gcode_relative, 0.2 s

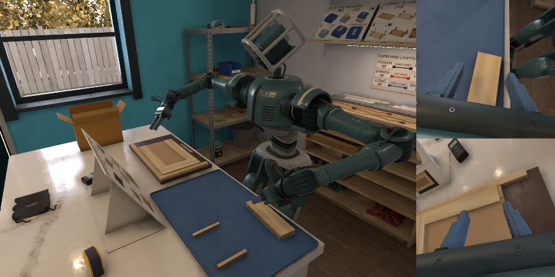R 468 -431 130, 71 19 -67, 0 -96 -27, 54. L 368 308 87, -5 -73 -69, -100 8 -1, 68. Base. Camera 901 834 626, -48 -78 -40, -85 53 -3

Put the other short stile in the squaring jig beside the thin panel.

T2 G91 G1 X-1.2 Y26.1 Z-2.5 A1.0 B-0.2 C-0.4 S68.2
